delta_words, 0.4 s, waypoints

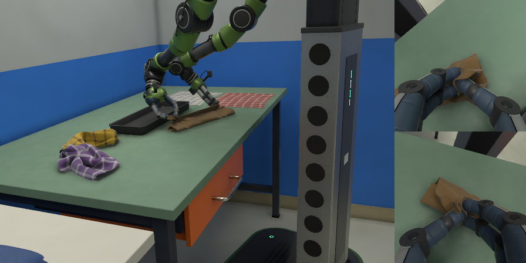R 56 355 1612, 57 62 -54, -36 -40 -84, 0, tips 0 -3 144, 12 11 146, -12 8 147. L -115 356 1428, 56 62 -55, -83 40 -40, 0, tips 0 3 145, 12 -8 148, -12 -9 146. Base. Camera 1204, -1 28 96, 100 5 0

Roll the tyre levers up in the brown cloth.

R left 3 down 2 away 3 tipaway 0t500512493i500491496m500486494 L left 3 down 2 away 3 tipaway 0t500486492i500515493m500510496 B501500500
